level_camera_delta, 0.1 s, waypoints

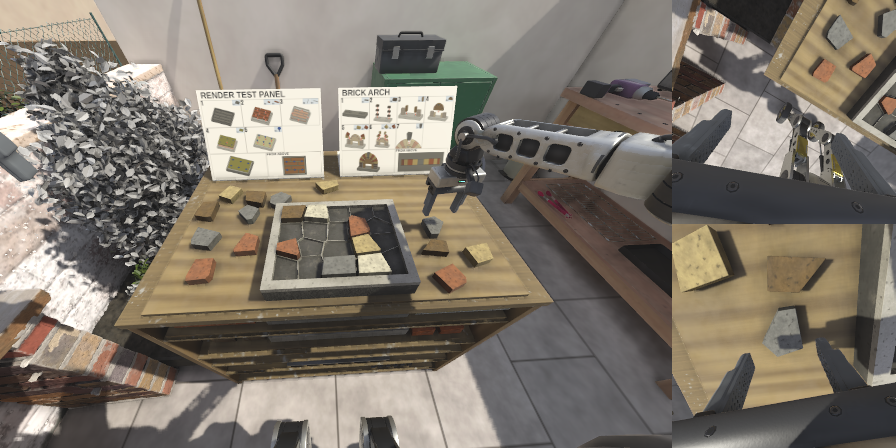R 278 408 435, 0 100 0, -99 0 -15, 68. L -411 140 195, 0 100 0, 93 0 36, 110. Base. Head -2 47. Camera 499, 0 73 68, 100 0 0

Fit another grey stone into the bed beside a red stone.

R505543501 L500500500 B500500500 E498500
